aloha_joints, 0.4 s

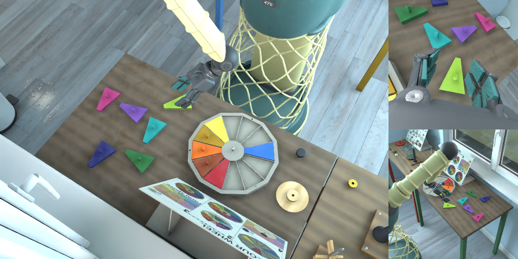R joints 124 9 36 131 70 77 163, 598 -131 891, 50 -51 -70, -72 -69 0, 65. Torso joints 638. Camera 1171 335 1977, -39 -28 -88, -53 85 -4
[2.160, 0.165, 0.634, 2.287, 1.214, 1.343, 2.851, 0.58, 0.638]

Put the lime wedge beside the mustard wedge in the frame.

[2.164, 0.200, 0.587, 2.344, 1.110, 1.317, 2.843, 0.58, 0.639]
